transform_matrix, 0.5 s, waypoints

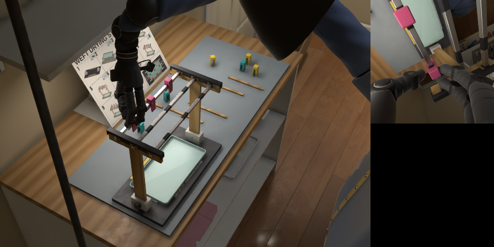R 805 68 336, -10 28 -95, -80 54 24, 26, tips 0 -25 176, 15 23 178, -15 24 178. Base. Camera 248 908 1318, 29 -64 -71, -91 -41 0
matrix: -0.588 -0.802 -0.100 0.805 -0.790 0.544 0.281 0.068 -0.171 0.244 -0.955 0.336; gripper: 0.026; thumb: 0.000 -0.025 0.176; index: 0.015 0.023 0.178; middle: -0.015 0.024 0.178
base: 0.000 0.000 0.000

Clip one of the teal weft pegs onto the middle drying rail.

matrix: -0.588 -0.803 -0.097 0.805 -0.790 0.544 0.283 0.067 -0.174 0.243 -0.954 0.352; thumb: 0.000 -0.024 0.177
